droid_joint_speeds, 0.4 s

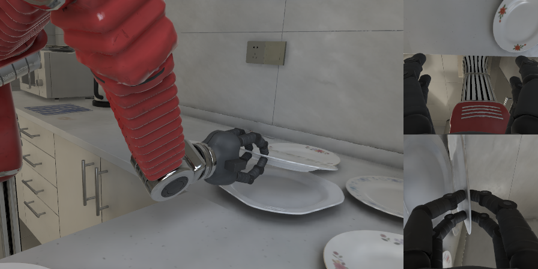R joints 33 111 -77 137 -65 -54 148, 430 -469 941, 100 0 -8, 8 0 100, 0, tips 18 -13 144, 18 1 144, -18 1 144, -18 -13 144. L joints 128 25 -93 94 -60 98 -19, 467 66 1111, 0 0 -100, 0 -100 0, 126, tips 18 74 147, 18 -74 147, -18 -74 147, -18 74 147. Torso joints 347. Camera -79 -808 1120, 70 67 -24, 70 -71 5

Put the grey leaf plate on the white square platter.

[-0.08, -0.10, 0.06, -0.08, 0.25, 0.26, -0.18, 1.00, 0.000, 0.000, 0.000, 0.000, 0.000, 0.000, 0.000, 0.000, 0.000, 0.000, 0.000, 0.000, 0.00, 0.00, 0.00, 0.00, 0.00, 0.00, 0.00, 0.00, 0.000, 0.000, 0.000, 0.000, 0.000, 0.000, 0.000, 0.000, 0.000, 0.000, 0.000, 0.000, 0.000]
